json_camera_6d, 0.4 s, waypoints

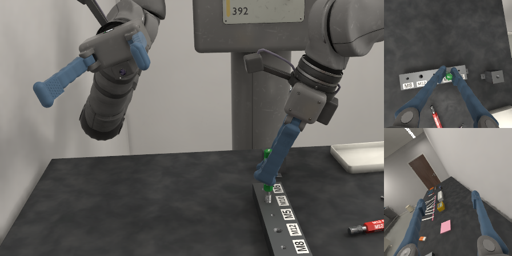R -127 -67 624, -8 42 -91, -92 32 23, 124. L 119 69 782, -34 83 43, 27 -35 90, 11. Camera 421, -4 -94 -35
{"right": {"position": [-0.127, -0.067, 0.624], "rotation": [-0.386, -0.851, -0.357, -0.919, 0.320, 0.231], "gripper": 0.124}, "left": {"position": [0.119, 0.069, 0.782], "rotation": [-0.899, -0.426, 0.103, 0.270, -0.355, 0.895], "gripper": 0.011}}

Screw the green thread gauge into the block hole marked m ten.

{"right": {"position": [-0.127, -0.067, 0.624], "rotation": [-0.385, -0.851, -0.357, -0.919, 0.320, 0.230], "gripper": 0.124}, "left": {"position": [0.121, 0.069, 0.783], "rotation": [-0.324, -0.672, 0.667, 0.941, -0.158, 0.298], "gripper": 0.000}}
